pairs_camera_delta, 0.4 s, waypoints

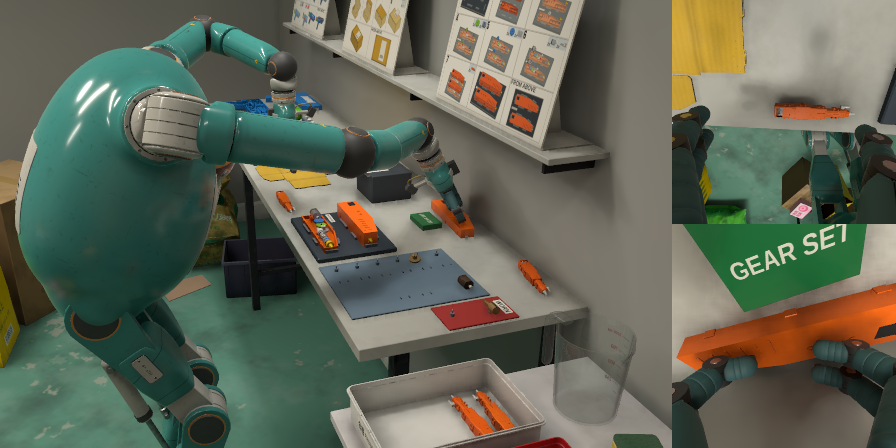R 292 -24 1667, 48 76 45, -6 -48 88, 43, tips 0 -30 129, 12 31 130, -12 30 130. L -128 -168 1806, 1 92 39, 30 37 -88, 126, tips 0 75 145, 12 -74 147, -12 -74 147. Base. Camera 661, -2 -92 -39

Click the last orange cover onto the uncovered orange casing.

R: position x=+3 y=+16 z=-26 rotation rx=-0.2 ry=+3.7 rz=+1.5 grip=+2 thumb thumb_x=+0 thumb_y=-2 thumb_z=+0 index index_x=+0 index_y=-1 index_z=+2 middle middle_x=+0 middle_y=+0 middle_z=+0 | L: position x=+1 y=+0 z=+0 | base forward=+0 left=+0 turn_left=+0.0
